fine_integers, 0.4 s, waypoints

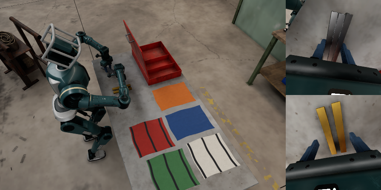R 393 7 48, 0 -1 -100, 6 100 -1, 86. L 336 239 51, -1 -1 -100, 82 57 -1, 41. Base. Camera 213 -1114 1319, 19 59 -78, 94 -34 -3
39302,653,4787,-942,-31377,94,8580,33561,23925,5139,-14506,-27857,177,4141,0,0,0

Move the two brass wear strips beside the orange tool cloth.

39339,1108,4212,-891,-31411,39,8580,33556,23914,5358,-14566,-27828,156,156,-5,-3,0
